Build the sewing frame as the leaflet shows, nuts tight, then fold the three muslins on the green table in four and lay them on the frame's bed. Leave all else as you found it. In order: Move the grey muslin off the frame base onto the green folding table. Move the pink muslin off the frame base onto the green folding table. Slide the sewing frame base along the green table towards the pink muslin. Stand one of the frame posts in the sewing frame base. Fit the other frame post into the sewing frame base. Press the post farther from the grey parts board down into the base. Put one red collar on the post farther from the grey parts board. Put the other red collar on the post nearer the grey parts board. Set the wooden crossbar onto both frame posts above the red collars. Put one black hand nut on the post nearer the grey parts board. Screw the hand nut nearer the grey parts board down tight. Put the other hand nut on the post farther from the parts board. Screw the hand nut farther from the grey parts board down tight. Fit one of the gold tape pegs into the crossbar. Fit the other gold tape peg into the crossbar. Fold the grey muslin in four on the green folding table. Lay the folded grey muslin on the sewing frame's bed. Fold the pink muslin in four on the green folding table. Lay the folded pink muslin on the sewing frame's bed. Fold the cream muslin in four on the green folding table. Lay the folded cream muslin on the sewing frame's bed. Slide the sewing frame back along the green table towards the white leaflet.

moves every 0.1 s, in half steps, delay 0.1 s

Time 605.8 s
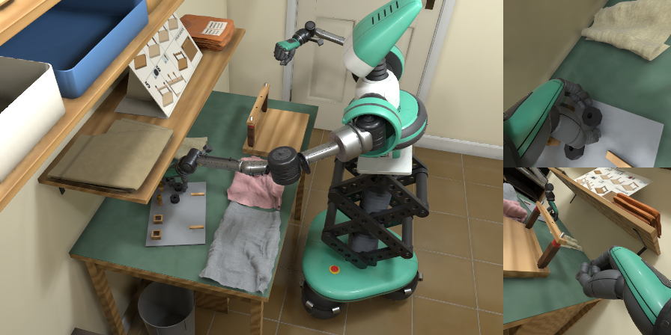C543 R535782728461586468432450447000t535565602i520542564m505540564r490538559l478537555e641762720 L433816572500600500580500439042t515482625i524425626m506425626r490460566l478461560e527748523

Lt500495500i500506500m500505500
Lt500495500i500506500m500505500
Lt500499500i500501500m500506500
Lm500506499
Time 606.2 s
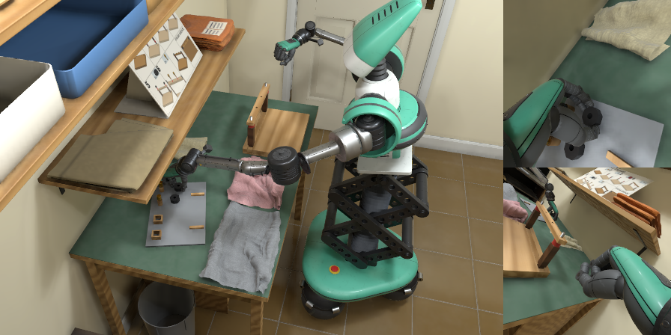C543 R535782728461586468432450447000t535565602i520542564m505540564r490538559l478537555e641762720 L433816572500600500580500439031t515478625i524431626m506431626r490460566l478461560e527748523

Lt500497499i500503499m500501499
Lt500491498i500506499m500501499
Lt500486498i499507499m500503499r500500497l501500498
Lt501486497i499507498m500505498
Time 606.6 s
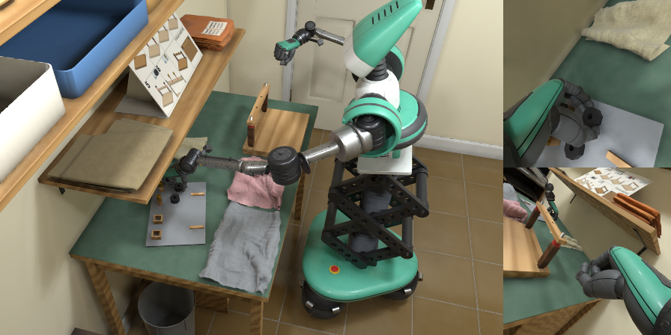C543 R535782728461586468432450447000t535565602i520542564m505540564r490538559l478537555e641762720 L433816572500600500580500439030t515478625i524432626m507433625r490460566l478461560e527748523

Ll501500497
Lt502488497i499508498r500500497
Ll501500498
Lr500500497l500500498
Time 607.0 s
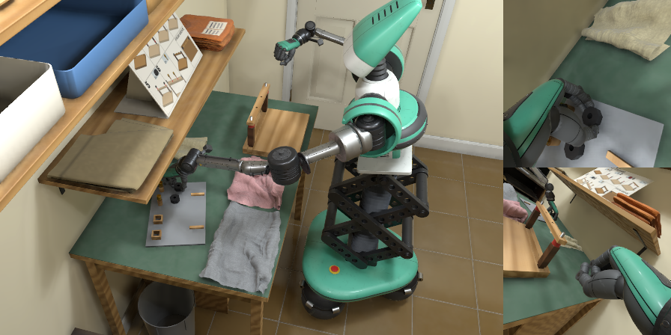C543 R535782728461586468432450447000t535565602i520542564m505540564r490538559l478537555e641762720 L433816572500600500580500439028t515477625i524432626m507434625r491460562l479461556e527748523

hold
Lr500500497l500500498
hold
Lr499499498l500499498
hold
hold
Lr500499499l500499498
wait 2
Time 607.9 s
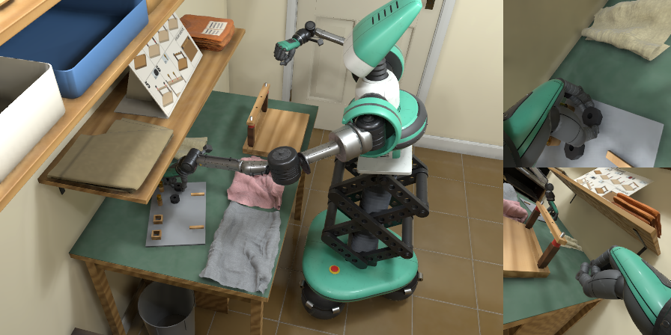C543 R535782728461586468432450447000t535565602i520542564m505540564r490538559l478537555e641762720 L433816572500600500580500439028t515477624i524433626m507434625r490459557l478459552e527748523

Lt502488498m499504499r500499499
hold
hold
L500492500
L500486500
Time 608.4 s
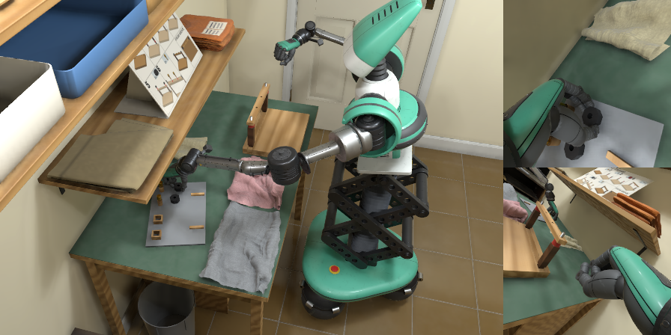C543 R535782728461586468432450447000t535565602i520542564m505540564r490538559l478537555e641762720 L433816572500600500580500439028t515477625i524432626m506434625r490458556l478459551e527748523

L500476500
L502472502
L506468501
L511470502
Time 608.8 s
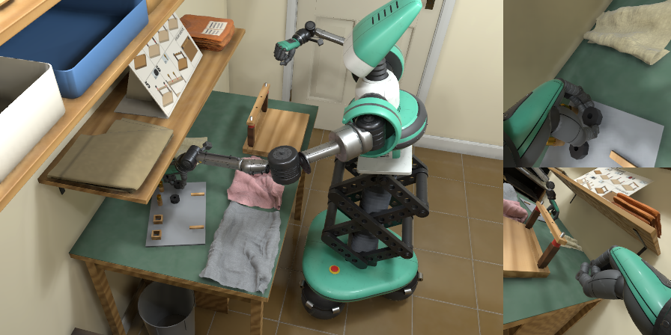C543 R535782728461586468432450447000t535565602i520542564m505540564r490538559l478537555e641762720 L433812572500600500580500439028t515477625i524432626m506434625r490458556l478459551e527746522

L519476503500496500500
L531486505502492500500
L543492505502490500500
L552494508500492500500e519478456
